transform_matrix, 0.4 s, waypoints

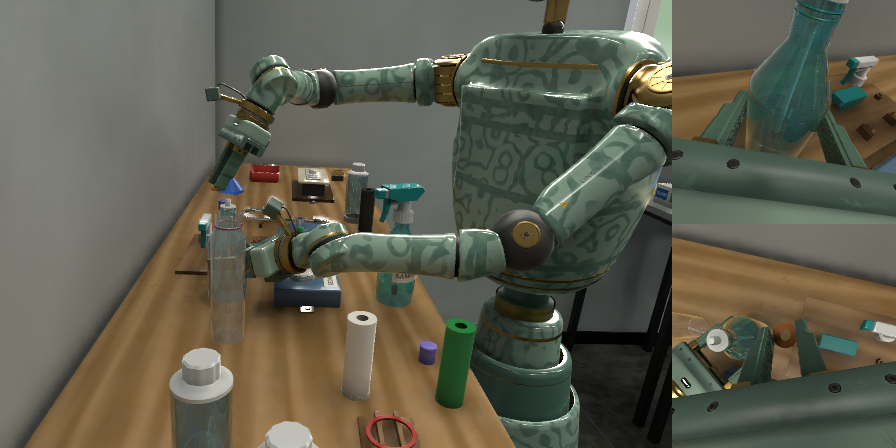R 617 -241 194, 50 0 -87, 1 -100 1, 24. L 625 -157 76, 50 -82 -29, -85 -52 1, 70. Base. Camera 915 664 427, -50 -81 -31, -86 50 7
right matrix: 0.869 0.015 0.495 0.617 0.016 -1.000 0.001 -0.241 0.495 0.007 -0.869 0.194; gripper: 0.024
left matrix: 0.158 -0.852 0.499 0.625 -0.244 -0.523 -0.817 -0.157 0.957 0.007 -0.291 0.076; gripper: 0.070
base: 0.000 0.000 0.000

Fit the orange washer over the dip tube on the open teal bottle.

right matrix: 0.859 0.147 0.491 0.599 0.132 -0.989 0.065 -0.174 0.495 0.009 -0.869 0.212; gripper: 0.022
left matrix: 0.159 -0.852 0.498 0.625 -0.247 -0.523 -0.816 -0.157 0.956 0.007 -0.294 0.075; gripper: 0.064
